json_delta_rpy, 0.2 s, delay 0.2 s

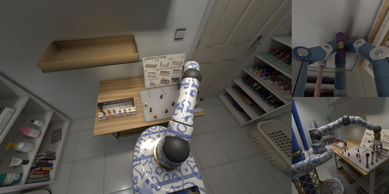R 604 -336 57, 5 -6 -100, 94 -34 7, 11, tips 0 -13 147, 13 7 146, -11 6 147. Base. Head -11 54. Camera 12 136 771, 58 -12 -80, -20 -98 0

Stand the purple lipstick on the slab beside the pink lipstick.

{"arm": {"position": {"x": 0.3, "y": 1.0, "z": 8.6}, "grip": 0.00, "thumb": {"thumb_x": 0.0, "thumb_y": -2.1, "thumb_z": 1.1}, "index": {"index_x": 2.5, "index_y": 1.6, "index_z": 1.5}, "middle": {"middle_x": -2.3, "middle_y": 1.7, "middle_z": 1.4}}}
